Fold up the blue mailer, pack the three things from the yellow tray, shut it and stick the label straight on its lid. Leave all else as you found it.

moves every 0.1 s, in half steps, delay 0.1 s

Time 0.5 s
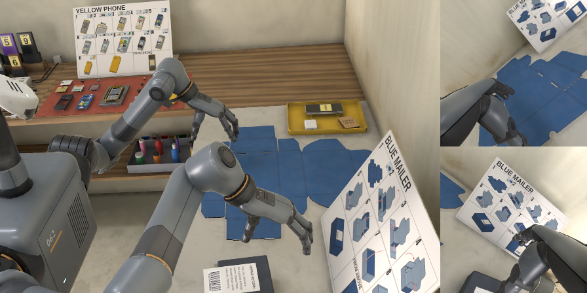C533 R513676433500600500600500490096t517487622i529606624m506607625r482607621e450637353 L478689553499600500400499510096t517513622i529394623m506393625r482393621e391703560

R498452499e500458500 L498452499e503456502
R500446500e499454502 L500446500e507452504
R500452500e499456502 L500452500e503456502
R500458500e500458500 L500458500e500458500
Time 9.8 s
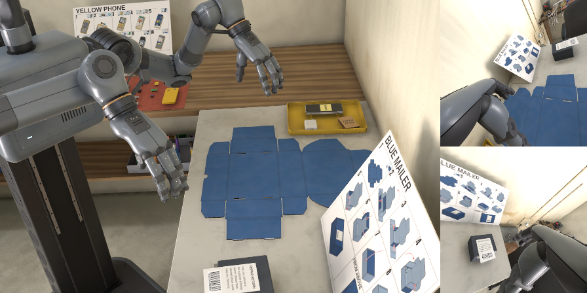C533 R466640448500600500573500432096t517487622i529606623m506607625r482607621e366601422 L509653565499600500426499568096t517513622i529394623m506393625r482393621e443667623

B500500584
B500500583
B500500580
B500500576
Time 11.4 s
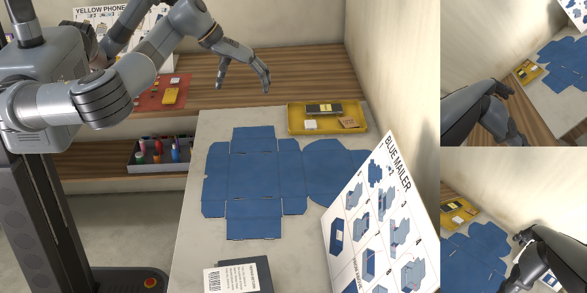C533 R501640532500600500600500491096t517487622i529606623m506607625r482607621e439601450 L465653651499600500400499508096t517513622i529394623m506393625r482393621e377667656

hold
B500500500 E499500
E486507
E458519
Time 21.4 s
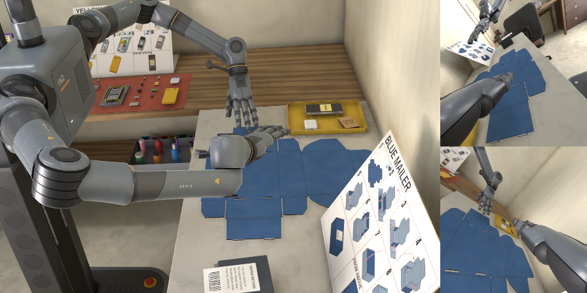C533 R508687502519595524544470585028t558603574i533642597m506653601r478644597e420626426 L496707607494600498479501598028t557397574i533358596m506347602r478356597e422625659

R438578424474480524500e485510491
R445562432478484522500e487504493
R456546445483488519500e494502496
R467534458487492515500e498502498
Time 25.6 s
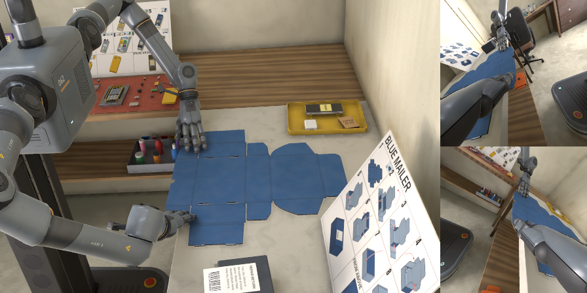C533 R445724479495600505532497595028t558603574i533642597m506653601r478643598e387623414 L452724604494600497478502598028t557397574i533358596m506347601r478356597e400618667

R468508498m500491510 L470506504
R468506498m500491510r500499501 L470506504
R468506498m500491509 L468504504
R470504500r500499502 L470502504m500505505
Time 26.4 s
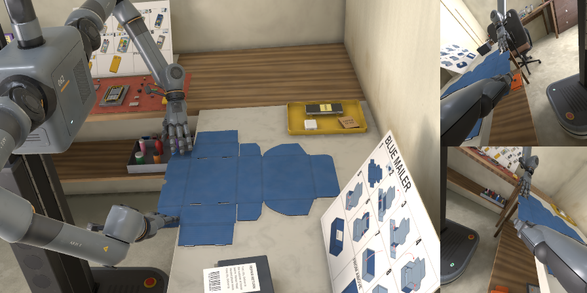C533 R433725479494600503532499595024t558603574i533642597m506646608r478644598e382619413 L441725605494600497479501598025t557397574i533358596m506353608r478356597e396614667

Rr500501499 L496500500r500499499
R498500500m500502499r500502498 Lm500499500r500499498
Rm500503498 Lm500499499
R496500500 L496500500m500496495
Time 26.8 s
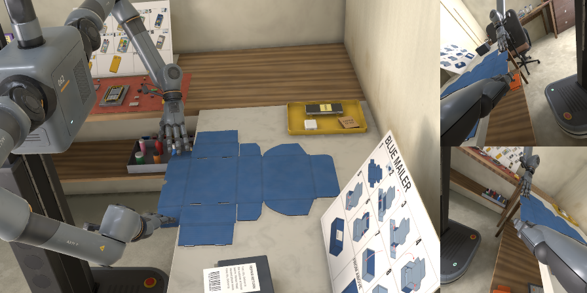C533 R432725479494600502531500595026t558603574i533642597m506649606r478644597e381618413 L439725605493600498479501598025t557397574i533358596m506353608r478356597e396613667

R488500501m500503496 L488500501m500495495
R480500502m500501498 L478502500
R476502500m500501498 L474502502m500498498
R476502500 L476500502
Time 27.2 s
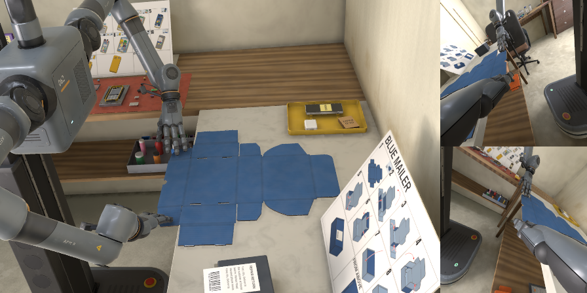C533 R429725479494600503531500595027t558603574i533642597m506652602r478644597e380617413 L437725605493600498479501598028t557397574i533358596m506347601r478356597e395612667

R476500500 L476500502
R480500500 L478500502m500500499
Lm500499497
R496500500 Lm500497496
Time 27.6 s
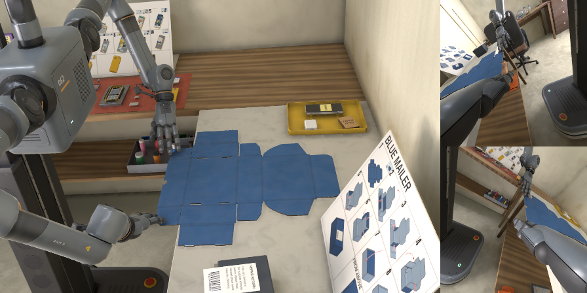C533 R424725479494600502531500595028t558603574i533642597m506653601r478644597e378615414 L432725606493600498480500598028t557397574i533358596m506348603r478356597e393609667

Lm500497496
Lm500499499
R500492500 L500492500m500499498
R500472500 L500472500
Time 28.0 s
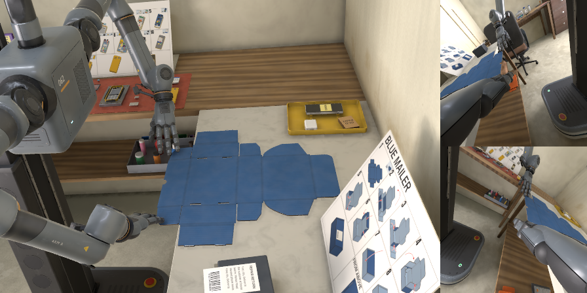C533 R424725479494600502531500595028t558603574i533642597m506653601r478644597e377615414 L431725606493600498480500598028t557397574i533358596m506348603r478356597e393608667

R512460501 L512460499m500500499
R550474500 L548474500m500500499
R586492499 L584494502m500500499
R604502502 L602506502m500496495
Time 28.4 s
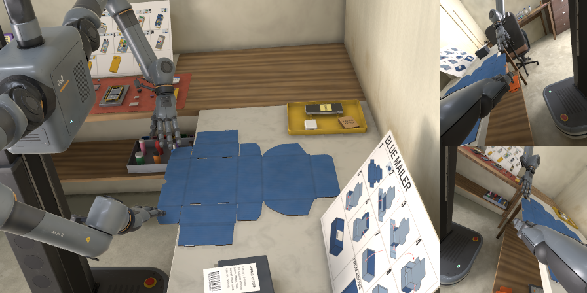C533 R428719479494600502531500595028t558603574i533642597m506653601r478644597e378612414 L436719606494600498480500598026t557397574i533358596m506351606r478356597e392606666

R606502502 L606506502
R600500500 L602504500
R588502501e561536509 L590506499e554542492
R564512501 L562514499e541536491
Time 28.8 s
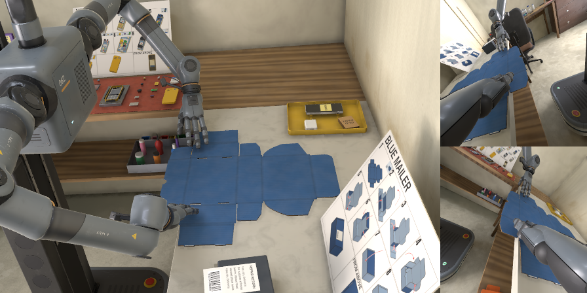C533 R451719479493600502531500595028t558603574i533642597m506653601r478644597e390623414 L458720606493600498479501598026t557397574i533358596m506350605r478356597e402619667

R538524501 L538522501
R514532499 L514532501
R502530500 L502530500
R498520500 L496522502
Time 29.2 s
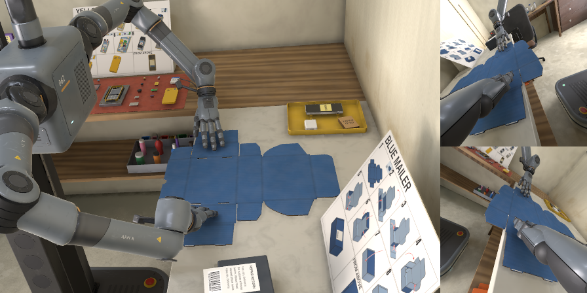C533 R460724480493600503531500595028t558603574i533642597m506654600r478644597e397629416 L468724606493600497479501598028t557397574i533358596m506347602r478356597e408626665

Rm500498503 Lm500504504r500501501
Lm500502501
Rm500496505r500498502 L498512500m500504504r500501502
R496508500m500495506r500497503 L494512500508500503500m500502500r500502502
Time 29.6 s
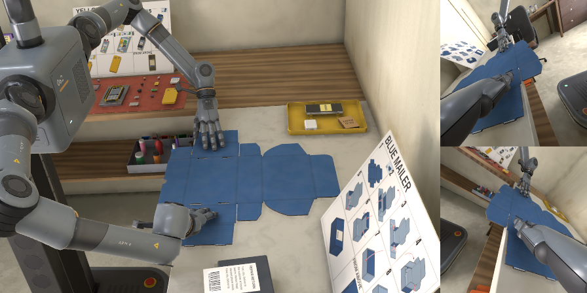C533 R460725480495600505532497595029t558603574i533642596m506656597r478646595e397631416 L468725606495600495479504598029t557397574i533358596m506346600r478355596e408627666

R486508499m500495506 L484510501m500505504r500501502
R476508500m500494507r500497503 L474510500m500503501r500502502
R468508500m500493508 L466508503m500504503
R464508501r500497504 L462508503m500504504r500504504
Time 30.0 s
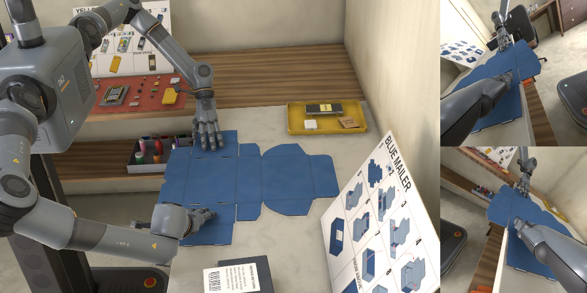C533 R459725480496600505532497595029t558603574i533642596m506656597r478645595e395630415 L466726606495600495478503598029t557397574i533358596m506345597r478354595e407626666

R464508499m500492509 L464506503m500504505r500504505
R470508498 L470506502m500504506
R480510498m500492510r500497504 Lm500505507
Rm500491510 L490508503r501505506
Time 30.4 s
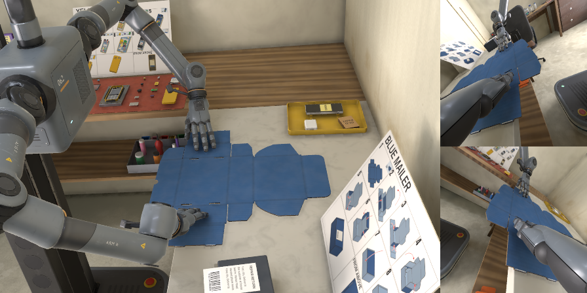C533 R453725480496600505532497595029t558603574i533642596m506655598r478645596e392628415 L460725606495600496478503598029t557397574i533358596m506345597r478354595e404623667

Rm500491510 Lm500506507
Rm500492509r500498503 Lm500506507r501505506
R492510499m500491510r500498502 L492508503m500506508
R488510499494496504500m500490511 L486508503m500507508r501506507
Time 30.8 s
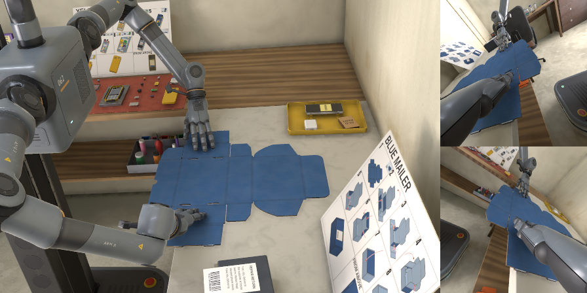C533 R453725480496600505533496594029t558603574i533642596m506655599r478645597e392628414 L460725606495600496478503598029t557397574i533358596m506345598r478354595e403623667

R486510499m500489511 L484508503m500507509r501505506
Rm500489511r500497503 Lm500506507
R492510497 Lm500507508r501506506
Rm500489511 L492510503m500508508
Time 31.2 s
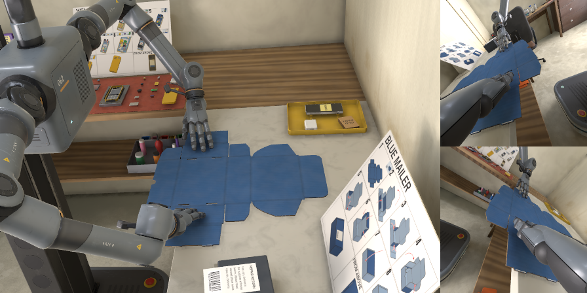C533 R452725481496600506532496595028t558603574i533642596m506654600r478644597e391628414 L459725606495600495478503597029t557397574i533358596m506345599r478355596e403622667

Lm500508509
R492504497m500489512 L490504505
R492486497m500488512 L490486505m500508509
R492474507494500502500 L496472502506502504500
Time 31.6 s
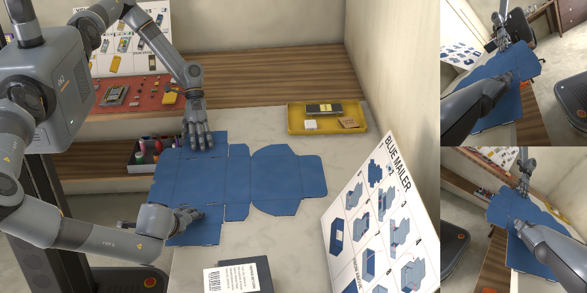C533 R451724481495600505532496595028t558603574i533642596m506653602r478643598e391627414 L458724606494600495478503598028t557397574i533358596m506347601r478357598e403622667

R495484535502512498500r500501499 L504478496500502502500r500501502
R493502563512522493500m500493506r500502498 L511488491492504503500m500499499r500497497
R494512577515528491500m500507494 L513496489490504503500m500495494r500496496
R496512579515528491500m500509492 L515498489490504501500m500494494r500497496
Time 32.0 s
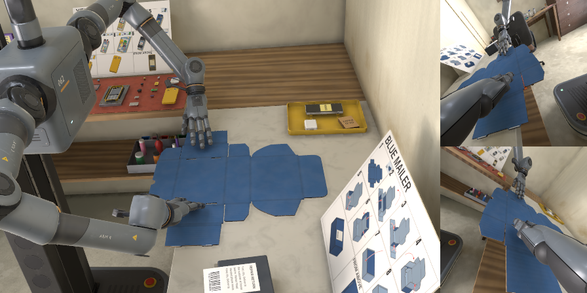C533 R450722490499599510542491590022t558603574i533642596m506641613r478644598e390626414 L460720605493599493480506598025t557397574i533358596m506352607r478358600e402620667

R496512577515528491500m500509491 L515498489488504501500m500496496
R494512577515528489500m500505494 L513498489488504501500
R494512579517528489500 L513498489488502501500
R494512579517528489500 L513498487488502501500
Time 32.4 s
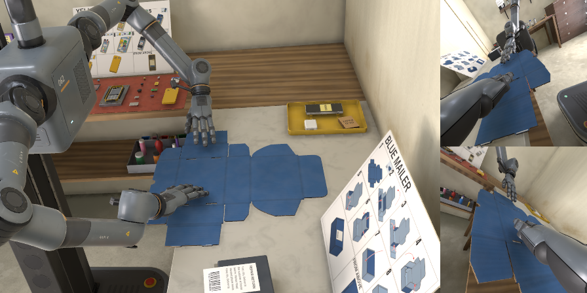C533 R450725507510597521559477578027t558603574i533642596m506652602r478644597e391635415 L463720602492598484483514598028t557397574i533358596m506347602r478356597e404624667

R494512577515528489500 L515498489488504501500
R494512577515528489500 L515498489488504501500
R495514573515526489500 L517496493488502501500
R497518560513522491500e489576537 L520494502488500501500
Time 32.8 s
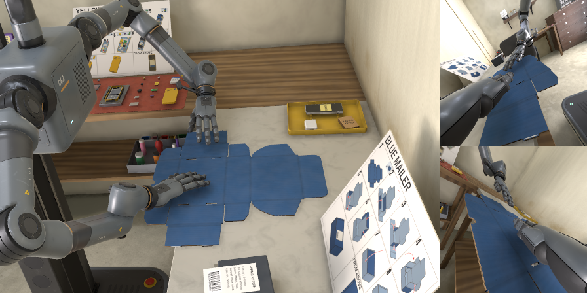C533 R449728526524592530572463558028t558603574i533642596m506653601r478644597e390658422 L466719599490596475485524596028t557397574i533358596m506347602r478356597e407629666

R496526532 L530488522486496501500
R499532510 L537484539484490503500
R500534500500500498500 L542482547484488503500
R500530500 L535484541488492501500
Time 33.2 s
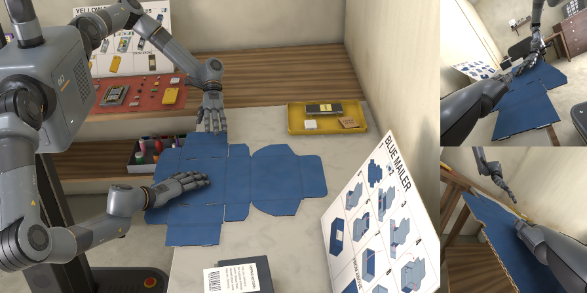C533 R449734530528591531574459553028t558603574i533642596m506653601r478645596e388666427 L474715606491593463480534592028t557397574i533358596m506347602r478356597e408632665

R500520498 L520492523494496500500
Rm500498502 L506498506
Rm500498503
Ri500499502r501496505
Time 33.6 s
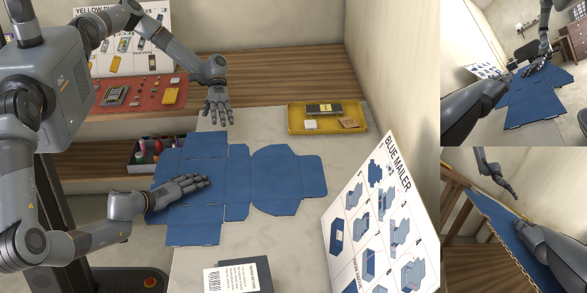C533 R449735531530590532573457552029t558603574i533643595m506655598r478647593e386667427 L476714608491591460478537590028t557397574i533358596m506347602r478356597e408632665

Rt499500500m500497504r501495506 L512502505498498502500
Rm500496504r501494507 L545506515490492507500
Ri500499501m500496504r501494507 L572510523485488509500
R502510498498500502500t501500500m500496505r501493508 L578512522485488509500
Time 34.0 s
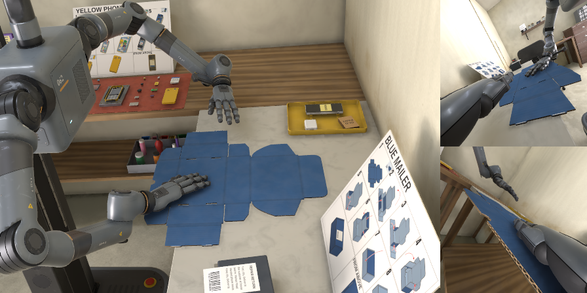C533 R449735531530590532573456552029t557603574i533644596m506654599r478647594e386667428 L482715610490589456473540588028t557397574i533358596m506347602r478356597e410635664

R504512498498500496500 L567512515487490509500
R508512495497500488500t502499500i500499501m500496505r501493508 L548512500490494505500
R510514495497500482500t499500500i500498502 L533514491492498503500
R512516495496500478500i500499500m500497503r501495506e503512508 L527514488494498502500
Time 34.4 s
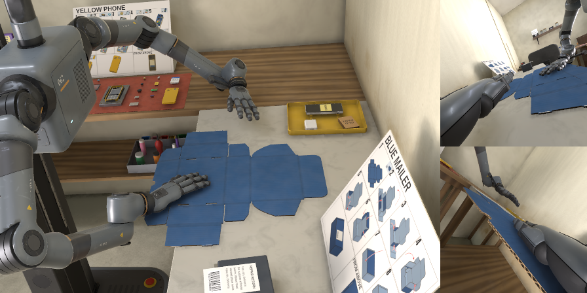C533 R451736531538587532569450552028t559603574i533643597m506652603r478643598e384669428 L495717612488584447466547581028t557397574i533358596m506347602r478356597e420646657

R512516495496500474500t502499501i500500499m500498502r501496504e511510509 L525514488494498502500
R514514497496500474500i500501499 L519512491494500502500
R514514497496500474500m500499501 L515508493
R516514495496500474500t499501500 L514506493498500500500
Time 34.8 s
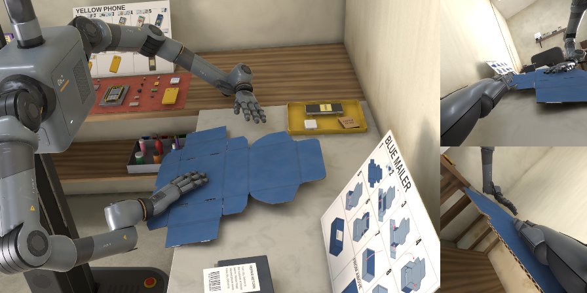C533 R453736531555578531558438553028t560602574i533643596m506651603r478643599e386671430 L499719609487581443465550579028t557397574i533358596m506347602r478356597e425652651

R516512497496500474500m500500501r500497503 L512506495
R516512497496500474500t497501500m500500501 L508506497498500500500
R518510495496500474500t496501501m500499500r500498503 L506504498
R518508495496500474500m500500499r500498503
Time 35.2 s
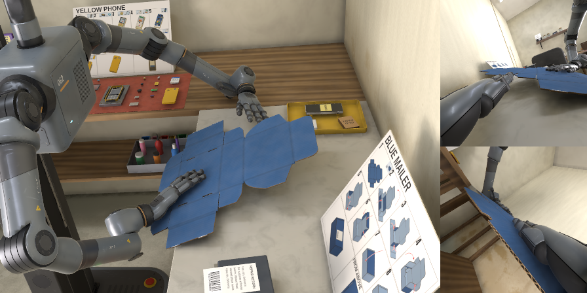C533 R456736530570565530544428554028t559603574i533643596m506652603r478643598e388674433 L501720609487580441465552578028t557397574i533358596m506347602r478356597e427654649

R518508497496500478500r500497503
R514508497497500488500r500498502
Rt498501500r500497503
Rm500501498r500498501
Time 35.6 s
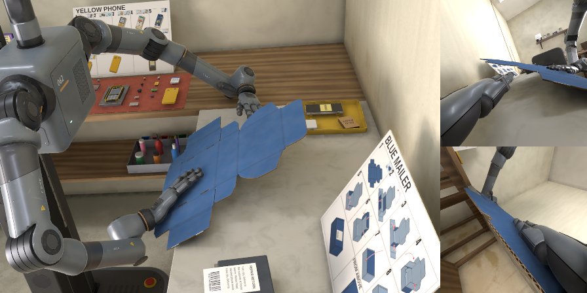C533 R458736530578555530533423554027t558603574i533643596m506652604r478643599e390676435 L501720608487580441465552578028t557397574i533358596m506347602r478356597e427654648

Rm500501497
Rt499500500m500501497r500499500
Rm500501497
Rt498501500m500501496 L504502500
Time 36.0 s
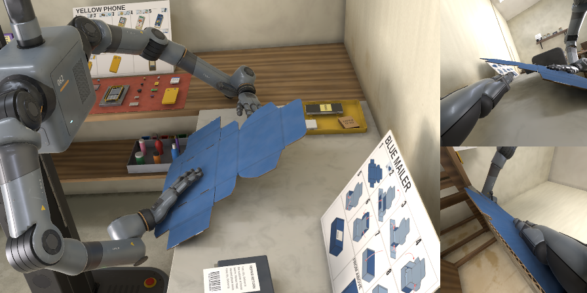C533 R458736530578555530533423555027t557603574i533643596m506652603r478643598e390676435 L501720608487580442465552578028t557397574i533358596m506347602r478356597e427654648

Rr500500501
Rm500502494r500500501
R508506495t499500500m500500497
Rt500500501m500499502r500497503
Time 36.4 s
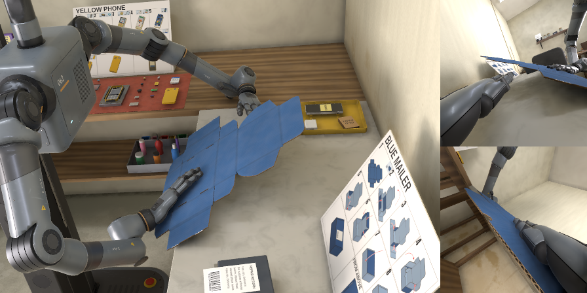C533 R458736530578555530533423555028t558604574i533643596m506654598r478645596e390676435 L501720608487580441465552578028t557397574i533358596m506347602r478356597e427654648

Rr500497504
Rm500499503 L510502475496504504500
Rt500500499m500498504 L522502442494508506500
Rt499500500m500499502 L524502420494512504500
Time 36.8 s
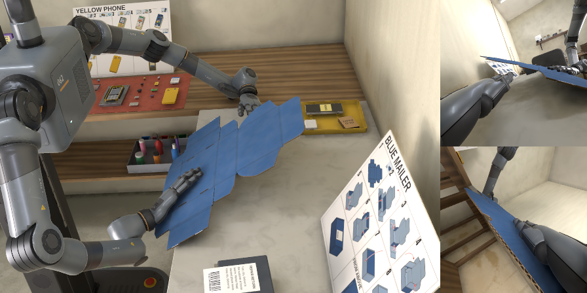C533 R458736530578555529533423555028t558603574i533643596m506653601r478645597e390676435 L502720605485579440466553578028t557397574i533358596m506347602r478356597e428655646

Rr500497503 L516500419496512502500
Rt499500500m500500501 L504500419498510500500
L498500422498508500500
Rt501500500m500500501 L500498422498508500500
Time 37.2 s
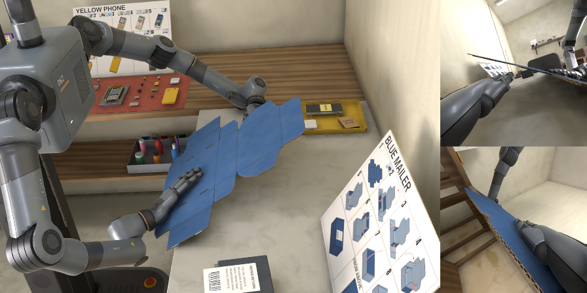C533 R458736530578555530533423555028t556604574i533643596m506653601r478644597e390676435 L505720587479577440471554579028t557397574i533358596m506347602r478356597e435658638

Rm500498501 L500500420498508500500
Rm500497503 L498502422500508500500
Rm500496504 L498500422500508500500e520500474
Rm500501498 L500498420498508500500
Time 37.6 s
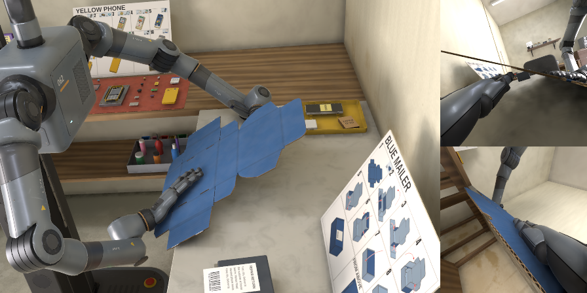C533 R458736530578555530533423555027t558603574i533643596m506652603r478644598e390676435 L504720570475576441476554580028t557397574i533358596m506347602r478356597e438659634

L500502422498508500500
R504510496499502512500m500502496r500499501 L500504448504508500500
R498510494500502524500m500501497r500499501 L501504482508506501500
R494508494498500530500m500501497 L504504504508502501500
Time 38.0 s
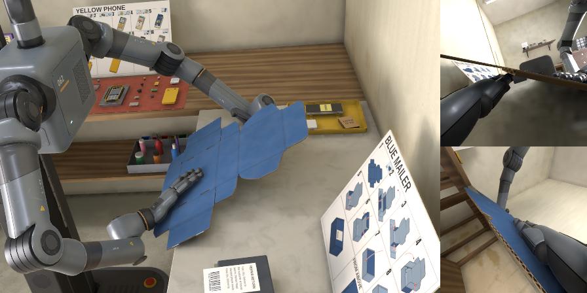C533 R457736530575559530537425554027t558603574i533643596m506652602r478644597e389676435 L504720556471577444481553583028t557397574i533358596m506347602r478356597e442660627

R494508496498500532500t499500501m500496502 L506508506508502499500t499500500
R494508496500500532500m500500498 L506506504508502495500t499500500
R492506497500500532500m500498499 L504502504505502492500
R492506495499500534500t501500500m500499499 L500500506507502487500t502500500
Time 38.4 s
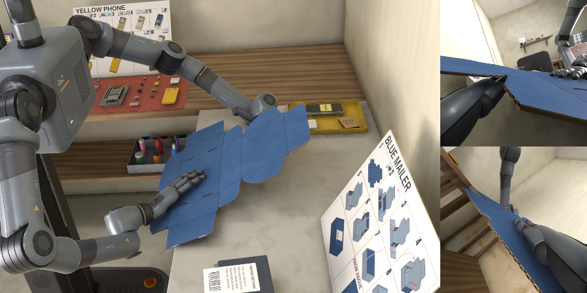C533 R454736530560574531553434554029t558603575i533644595m506654598r478647593e386672431 L505722558472581449484548586027t553396574i533358596m506347602r478356597e443658626

R492506497499500534500i500499502m500498500 L498498504509502487500
R490502497499502536500t499501499m500498502 L496496504507502485500
R490498495495502540500 L492496503507504483500t507502500
R490496495493500545500t500500499i500499501m500497504r501493509 L488496503509506483500t509503500
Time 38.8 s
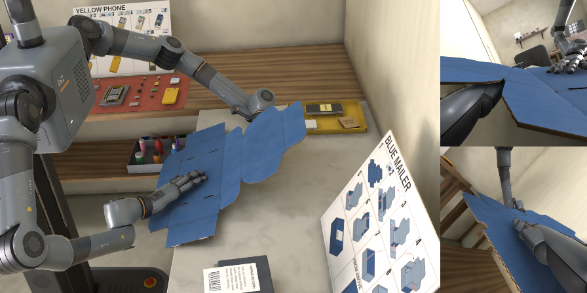C533 R451735531546583530564445553030t559603574i533644596m506655596r478649590e384671429 L505721559479586454488545589025t550394574i533358596m506347602r478356597e443656630

R490496495495500544500t501500500i500499501m500497505r501492510 L486496501509506483500t510504500
R492500495495500535500t500500501i500499501m500497505r501491510 L484494501508506477500t510504500
R496506494496500520500m500497505r501490511 L480490502510510469500t511504500
R498508494497500512500m500497505r501490511 L468484504512508467500
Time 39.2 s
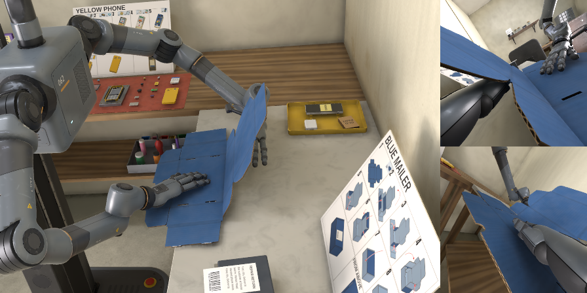C533 R448733530527592528574462555029t559603574i533643597m506654599r478646594e385667427 L503721560490591461498539592028t555396574i533358596m506347602r478356597e441652636

Rm500497504r501491510 L452480506514506469500t508503499
Ri500500499m500496504r501491509 L440490507512504471500
Rm500496505 L436508505508506473500
R500510496 L446524504506508471500
